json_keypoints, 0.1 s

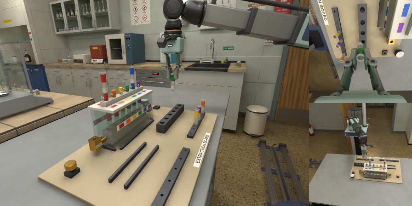R 691 282 1083, 0 0 -100, 100 2 0, 14. Base. Camera 457 888 1193, 44 -84 -32, -89 -45 -3
{"arm": {"points": [690.6, 282.4, 1203.1, 673.4, 282.0, 1083.1, 707.8, 282.6, 1083.1]}, "base": [0.0, 0.0, 0.000]}

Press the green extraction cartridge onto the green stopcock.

{"arm": {"points": [745.7, 331.3, 1243.2, 736.4, 331.4, 1123.1, 756.4, 331.6, 1123.2]}, "base": [0.0, -0.2, 0.000]}
